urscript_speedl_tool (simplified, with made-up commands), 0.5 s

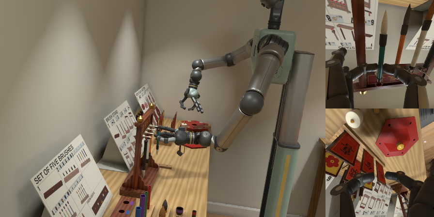R 204 547 2109, -19 93 -32, 78 -5 -62, 20, tips 0 -20 129, 23 103 129, 0 18 131, -23 103 129. L 18 534 1511, -100 2 -1, 1 -1 -100, 8, tips 0 15 129, 23 -78 145, 0 -10 130, -23 -80 145. Base. Camera 743, 2 25 97, 100 -9 0

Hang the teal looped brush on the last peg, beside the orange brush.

right: speedl(in_tool([0.000, 0.000, 0.000, 0.00, 0.00, 0.00]), a=5)
right: rq_move(214)
right: set_thumb([0.000, 0.000, 0.000])
right: set_index([0.000, 0.000, 0.000])
right: set_middle([0.000, 0.000, 0.000])
right: set_ring([0.000, 0.000, 0.000])
left: speedl(in_tool([0.002, -0.007, 0.043, 0.00, 0.02, -0.01]), a=5)
left: rq_move(255)
left: set_thumb([0.000, 0.000, 0.000])
left: set_index([0.000, 0.000, 0.000])
left: set_middle([0.000, 0.000, 0.000])
left: set_ring([0.000, 0.000, 0.000])
set_base([0.000, 0.000, 0.000])
